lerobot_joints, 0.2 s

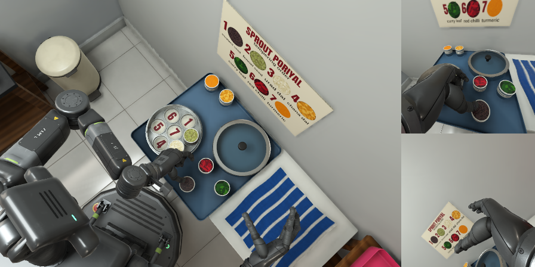R joints -29 22 54 143 94 -10 45, 374 -399 300, 82 56 13, 53 -82 23, 96, tips 15 -12 123, 21 106 124, 4 106 125, -13 107 122, -28 104 102. L joints 82 7 -89 124 21 -95 124, 399 -143 104, 5 -52 -85, -100 -9 0, 38, tips 15 -10 124, 15 -83 126, 6 -43 74, -10 -41 64, -22 -39 59. Torso joints 104. Camera 322 -226 1064, 21 10 -97, 46 -89 1
{"right_j1.pos": -29.4, "right_j2.pos": 22.1, "right_j3.pos": 54.4, "right_j4.pos": 143.0, "right_j5.pos": 94.4, "right_j6.pos": -10.5, "right_j7.pos": 44.7, "right_grip.pos": 100, "right_thumb_x.pos": 14.9, "right_thumb_y.pos": -12.0, "right_thumb_z.pos": 123.1, "right_index_x.pos": 21.1, "right_index_y.pos": 105.6, "right_index_z.pos": 124.2, "right_middle_x.pos": 3.9, "right_middle_y.pos": 106.3, "right_middle_z.pos": 125.3, "right_ring_x.pos": -12.6, "right_ring_y.pos": 106.7, "right_ring_z.pos": 121.6, "right_little_x.pos": -28.1, "right_little_y.pos": 104.3, "right_little_z.pos": 102.2, "left_j1.pos": 82.5, "left_j2.pos": 6.6, "left_j3.pos": -89.1, "left_j4.pos": 123.9, "left_j5.pos": 21.0, "left_j6.pos": -94.6, "left_j7.pos": 123.7, "left_grip.pos": 40, "left_thumb_x.pos": 15.1, "left_thumb_y.pos": -10.0, "left_thumb_z.pos": 124.3, "left_index_x.pos": 15.3, "left_index_y.pos": -82.9, "left_index_z.pos": 125.6, "left_middle_x.pos": 6.5, "left_middle_y.pos": -43.2, "left_middle_z.pos": 73.7, "left_ring_x.pos": -10.3, "left_ring_y.pos": -41.1, "left_ring_z.pos": 63.7, "left_little_x.pos": -21.8, "left_little_y.pos": -38.8, "left_little_z.pos": 59.0, "t1.pos": 104.2}

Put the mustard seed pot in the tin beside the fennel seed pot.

{"right_j1.pos": -29.4, "right_j2.pos": 22.1, "right_j3.pos": 54.4, "right_j4.pos": 143.0, "right_j5.pos": 94.3, "right_j6.pos": -10.5, "right_j7.pos": 44.8, "right_grip.pos": 100, "right_thumb_x.pos": 14.9, "right_thumb_y.pos": -12.0, "right_thumb_z.pos": 123.1, "right_index_x.pos": 21.1, "right_index_y.pos": 105.6, "right_index_z.pos": 124.2, "right_middle_x.pos": 3.9, "right_middle_y.pos": 106.3, "right_middle_z.pos": 125.3, "right_ring_x.pos": -12.6, "right_ring_y.pos": 106.7, "right_ring_z.pos": 121.6, "right_little_x.pos": -28.2, "right_little_y.pos": 104.3, "right_little_z.pos": 102.2, "left_j1.pos": 82.1, "left_j2.pos": 5.6, "left_j3.pos": -91.7, "left_j4.pos": 125.6, "left_j5.pos": 20.6, "left_j6.pos": -90.7, "left_j7.pos": 121.1, "left_grip.pos": 40, "left_thumb_x.pos": 15.0, "left_thumb_y.pos": -10.5, "left_thumb_z.pos": 124.3, "left_index_x.pos": 15.3, "left_index_y.pos": -83.1, "left_index_z.pos": 125.6, "left_middle_x.pos": 6.5, "left_middle_y.pos": -43.3, "left_middle_z.pos": 73.3, "left_ring_x.pos": -10.3, "left_ring_y.pos": -41.0, "left_ring_z.pos": 64.5, "left_little_x.pos": -20.9, "left_little_y.pos": -39.1, "left_little_z.pos": 58.5, "t1.pos": 104.2}
